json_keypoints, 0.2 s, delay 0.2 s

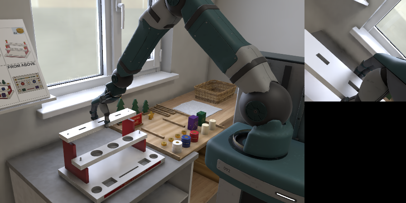R 83 -606 982, 0 -1 -100, 1 -100 1, 52, tips 15 12 125, 21 79 126, 5 79 126. Base. Camera 673 192 1439, -70 -62 -35, -67 74 3
{"arm": {"points": [82.7, -605.8, 1101.9, 82.2, -570.3, 981.7, 83.1, -642.6, 982.0], "thumb": [14.8, 11.8, 124.5], "index": [20.6, 79.0, 125.7], "middle": [4.5, 79.4, 125.6]}, "base": [0.0, 0.0, 0.000]}

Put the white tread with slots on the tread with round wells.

{"arm": {"points": [82.7, -606.2, 1085.3, 82.3, -578.2, 965.1, 83.0, -635.8, 965.5], "thumb": [16.7, 36.7, 120.5], "index": [20.0, 64.0, 123.6], "middle": [3.9, 69.7, 123.7]}, "base": [0.3, 0.0, 0.000]}
